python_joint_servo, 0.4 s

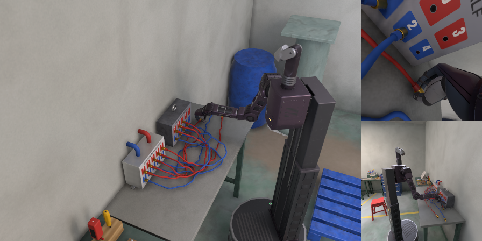R joints 5 19 23 77 -17 -56 21, 403 -496 23, -17 -29 -94, 74 -66 7, 12, tips 12 25 104, 20 49 106, 5 51 105, -8 34 48, -18 34 44. Torso joints 816. Base. Camera 683 1366 1508, -6 -78 -62, -99 10 -3
arm.servo_j([0.083, 0.325, 0.395, 1.348, -0.291, -0.976, 0.365])
arm.gripper.move(0.012)
arm.move_thumb(0.012, 0.025, 0.104)
arm.move_index(0.020, 0.049, 0.106)
arm.move_middle(0.005, 0.051, 0.105)
arm.move_ring(-0.008, 0.034, 0.048)
arm.move_little(-0.018, 0.034, 0.044)
torso.move(0.816)
base.move(0.000, 0.000, 0.000)

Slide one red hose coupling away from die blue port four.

arm.servo_j([0.008, 0.448, 0.410, 1.271, -0.073, -0.825, 0.229])
arm.gripper.move(0.000)
arm.move_thumb(0.015, 0.046, 0.097)
arm.move_index(0.018, 0.040, 0.102)
arm.move_middle(0.004, 0.040, 0.100)
arm.move_ring(-0.009, 0.036, 0.047)
arm.move_little(-0.018, 0.035, 0.043)
